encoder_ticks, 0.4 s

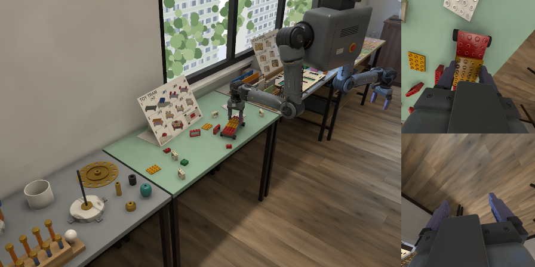R joints -2 -3 96 97 31 -95 -22, -56 -603 77, 0 0 -100, -97 26 0, 94. L joints -16 -3 10 110 -7 -94 -64, 331 291 76, 0 0 -100, -87 -50 0, 56. Torso joints 564. Base. Camera -960 1433 1080, 69 -48 -54, -57 -82 0
2021,2012,3143,3157,2405,963,1793,94,1861,2010,2165,3304,1967,983,1324,56,564,0,0,2048

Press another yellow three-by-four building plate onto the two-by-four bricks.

2021,2012,3143,3157,2405,963,1793,94,1858,2011,2163,3294,1967,995,1326,47,564,0,0,2048
